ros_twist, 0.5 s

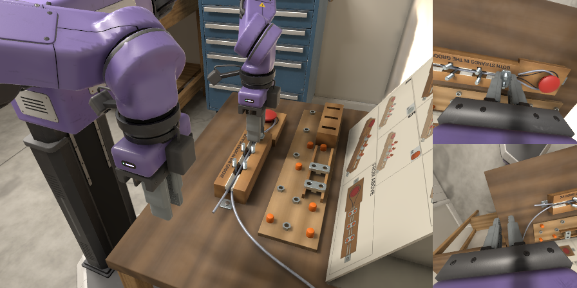R 418 -277 143, 0 0 -100, 1 100 0, 18. L 435 48 50, 0 0 -100, -3 100 0, 19. Base. Camera 623 -520 472, -36 71 -60, 91 42 -5

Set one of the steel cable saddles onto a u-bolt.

right_twist: {linear: {x: 0.000, y: 0.000, z: 0.000}, angular: {x: 0.00, y: 0.00, z: 0.00}}
right_gripper: {position: 0.018}
left_twist: {linear: {x: 0.001, y: -0.001, z: -0.001}, angular: {x: 0.00, y: 0.00, z: 0.00}}
left_gripper: {position: 0.030}
cmd_vel: {linear: {x: 0.000, y: 0.000}, angular: {z: 0.000}}
